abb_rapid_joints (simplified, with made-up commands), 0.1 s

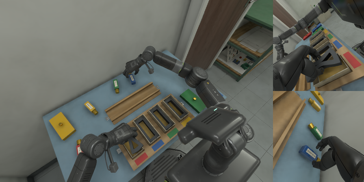R joints 104 21 -72 55 94 -66 -48, 725 -92 859, 26 -8 -96, 29 96 0, 43, tips 15 18 124, 24 76 125, 6 76 125, -10 40 66, -22 39 60. L joints 103 73 -69 127 129 -66 -36, 363 164 903, 0 -19 -98, 0 98 -19, 28, tips 15 -25 124, 23 -69 126, 6 -68 125, -10 -40 65, -21 -39 59. Torso joints 125. Base. Camera 206 227 1586, 45 -31 -84, -58 -81 -1
T_ROB_R: MoveAbsJ [103.8,21.0,-72.4,54.8,93.5,-66.3,-47.6], v10, fine, tool0;
T_ROB_R: g_MoveTo 42.9;
T_ROB_R: Set_thumb [15.3,18.0,124.3];
T_ROB_R: Set_index [23.7,75.9,125.5];
T_ROB_R: Set_middle [6.0,76.0,125.4];
T_ROB_R: Set_ring [-9.7,40.3,66.1];
T_ROB_R: Set_little [-21.6,38.9,59.7];
T_ROB_L: MoveAbsJ [103.4,73.2,-69.0,127.5,128.8,-65.9,-36.3], v10, fine, tool0;
T_ROB_L: g_MoveTo 28.4;
T_ROB_L: Set_thumb [14.8,-25.1,124.1];
T_ROB_L: Set_index [23.4,-69.3,125.5];
T_ROB_L: Set_middle [6.0,-67.8,124.8];
T_ROB_L: Set_ring [-9.7,-40.3,64.8];
T_ROB_L: Set_little [-20.9,-39.2,58.6];
Set_torso [125.3];
Set_base [0.0,0.0,0.0];

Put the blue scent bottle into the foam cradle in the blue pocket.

T_ROB_R: MoveAbsJ [103.4,21.3,-72.3,55.3,93.3,-65.6,-47.6], v30, fine, tool0;
T_ROB_R: Set_thumb [15.3,18.5,124.3];
T_ROB_R: Set_index [23.7,76.8,125.5];
T_ROB_R: Set_middle [6.0,76.8,125.3];
T_ROB_R: Set_ring [-10.0,40.3,66.9];
T_ROB_R: Set_little [-21.4,39.0,59.7];
T_ROB_L: g_MoveTo 27.4;
T_ROB_L: Set_thumb [14.6,-25.7,123.9];
T_ROB_L: Set_index [23.4,-68.8,125.6];
T_ROB_L: Set_middle [6.0,-67.3,124.7];
T_ROB_L: Set_ring [-9.7,-40.3,63.9];
T_ROB_L: Set_little [-20.6,-39.2,58.7];
